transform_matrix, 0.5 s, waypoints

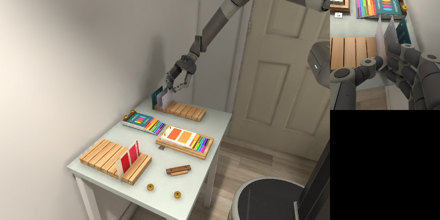R 713 -96 101, 31 66 -69, 95 -26 17, 7, tips 0 -16 176, 30 13 178, 0 14 178, -30 13 178. Base. Camera 369 869 599, 32 -79 -53, -93 -37 -1
matrix: 0.068 0.950 0.306 0.713 0.705 -0.263 0.659 -0.096 0.706 0.171 -0.687 0.101; gripper: 0.007; thumb: 0.000 -0.016 0.176; index: 0.030 0.013 0.178; middle: 0.000 0.014 0.178; ring: -0.030 0.013 0.178
base: 0.000 0.000 0.000

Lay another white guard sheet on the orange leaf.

matrix: 0.068 0.949 0.306 0.711 0.705 -0.263 0.659 -0.096 0.706 0.171 -0.687 0.098; gripper: 0.002; thumb: 0.000 -0.013 0.176; index: 0.030 0.010 0.178; middle: 0.000 0.010 0.178; ring: -0.030 0.010 0.178
